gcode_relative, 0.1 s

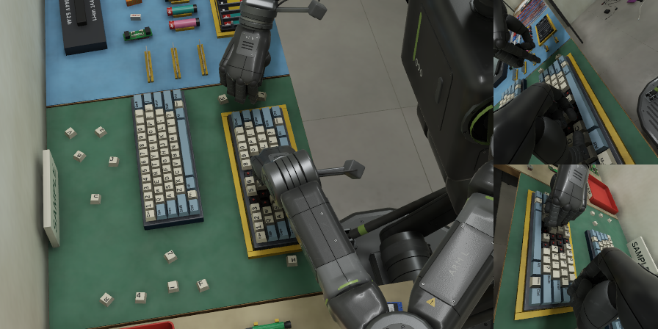R 350 -135 74, 0 0 -100, 50 87 0, 0, tips 21 44 80, 17 48 124, 6 44 74, -10 41 66, -23 39 60. L 326 48 28, 0 0 -100, 1 100 0, 8, tips 17 -29 107, 18 -62 109, 7 -43 72, -10 -41 64, -22 -39 58. Base. Camera 499 738 1115, -9 -57 -82, -99 17 -1

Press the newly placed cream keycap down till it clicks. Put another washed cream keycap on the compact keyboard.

T1 G91 G1 X0.1 Y0.9 Z0.0
T2 G91 G1 X1.3 Y1.4 Z4.6 A0.0 B0.0 C0.0 S9.8
T2 M100 (middle) 0.0 0.0 1.1
